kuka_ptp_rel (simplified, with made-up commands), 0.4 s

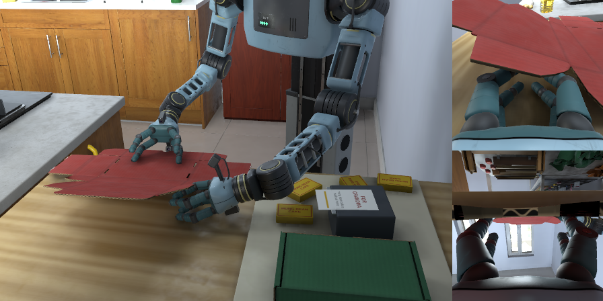R joints -10 22 -18 102 70 -18 -145, 509 -104 30, 78 57 -26, -58 81 1, 108, tips 16 -62 130, 19 62 131, -19 61 131, -19 -61 131. L joints 25 5 7 59 73 -60 -1, 637 144 31, 59 -74 -33, -80 -59 -9, 13, tips 18 14 131, 19 -14 131, -19 -14 131, -19 15 131. Torso joints 756. Base. Camera 1214 876 616, -63 -64 -44, -70 72 -3

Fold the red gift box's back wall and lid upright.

R: PTP_REL {A1 0.42, A2 1.30, A3 -1.18, A4 -0.63, A5 4.33, A6 1.62, A7 -3.43}
R: GRIP(92.8)
R: SET_thumb({thumb_x 1.0, thumb_y 1.0, thumb_z 0.5})
L: PTP_REL {A1 0.05, A2 -0.05, A3 -0.02, A4 -0.19, A5 0.00, A6 0.08, A7 -0.14}
L: GRIP(13.7)
